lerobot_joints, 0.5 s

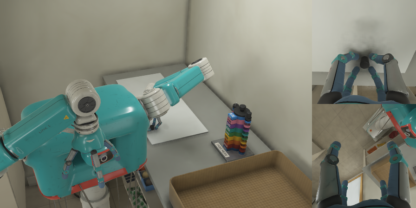R joints 113 40 -52 91 120 -116 -2, 345 -78 1313, 0 0 -100, 0 100 0, 126, tips 0 -73 123, 72 0 123, 0 72 123, -72 0 123. L joints 120 126 91 119 -79 -57 -9, -254 410 886, 0 0 -100, 78 62 0, 36, tips 0 25 124, 24 0 124, 0 -25 123, -25 0 123. Torso joints 492. Base. Camera 1001 -237 1925, -74 40 -54, 47 88 0
{"right_j1.pos": 112.9, "right_j2.pos": 39.9, "right_j3.pos": -52.0, "right_j4.pos": 90.6, "right_j5.pos": 120.2, "right_j6.pos": -115.8, "right_j7.pos": -2.3, "right_grip.pos": 100, "right_thumb_x.pos": 0.0, "right_thumb_y.pos": -72.6, "right_thumb_z.pos": 123.2, "right_index_x.pos": 72.4, "right_index_y.pos": 0.0, "right_index_z.pos": 123.3, "right_middle_x.pos": 0.0, "right_middle_y.pos": 72.4, "right_middle_z.pos": 123.3, "right_ring_x.pos": -72.4, "right_ring_y.pos": 0.0, "right_ring_z.pos": 123.3, "left_j1.pos": 119.8, "left_j2.pos": 126.4, "left_j3.pos": 91.4, "left_j4.pos": 119.5, "left_j5.pos": -78.9, "left_j6.pos": -57.1, "left_j7.pos": -8.6, "left_grip.pos": 29, "left_thumb_x.pos": 0.0, "left_thumb_y.pos": 24.8, "left_thumb_z.pos": 123.6, "left_index_x.pos": 24.4, "left_index_y.pos": 0.0, "left_index_z.pos": 123.6, "left_middle_x.pos": 0.0, "left_middle_y.pos": -24.6, "left_middle_z.pos": 123.3, "left_ring_x.pos": -24.5, "left_ring_y.pos": 0.0, "left_ring_z.pos": 123.1, "t1.pos": 491.5, "forward.pos": 0.0, "left.pos": 0.0, "turn_left.pos": 0.0}

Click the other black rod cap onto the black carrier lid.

{"right_j1.pos": 113.0, "right_j2.pos": 39.9, "right_j3.pos": -52.0, "right_j4.pos": 90.6, "right_j5.pos": 120.2, "right_j6.pos": -115.8, "right_j7.pos": -2.3, "right_grip.pos": 100, "right_thumb_x.pos": 0.0, "right_thumb_y.pos": -72.5, "right_thumb_z.pos": 123.2, "right_index_x.pos": 72.3, "right_index_y.pos": 0.0, "right_index_z.pos": 123.3, "right_middle_x.pos": 0.0, "right_middle_y.pos": 72.3, "right_middle_z.pos": 123.3, "right_ring_x.pos": -72.3, "right_ring_y.pos": 0.0, "right_ring_z.pos": 123.3, "left_j1.pos": 119.9, "left_j2.pos": 126.5, "left_j3.pos": 91.6, "left_j4.pos": 119.7, "left_j5.pos": -77.9, "left_j6.pos": -56.9, "left_j7.pos": -9.3, "left_grip.pos": 20, "left_thumb_x.pos": 0.0, "left_thumb_y.pos": 18.8, "left_thumb_z.pos": 123.6, "left_index_x.pos": 18.4, "left_index_y.pos": 0.0, "left_index_z.pos": 123.6, "left_middle_x.pos": 0.0, "left_middle_y.pos": -19.6, "left_middle_z.pos": 123.3, "left_ring_x.pos": -19.5, "left_ring_y.pos": 0.0, "left_ring_z.pos": 123.1, "t1.pos": 491.5, "forward.pos": 0.0, "left.pos": 0.0, "turn_left.pos": 0.0}
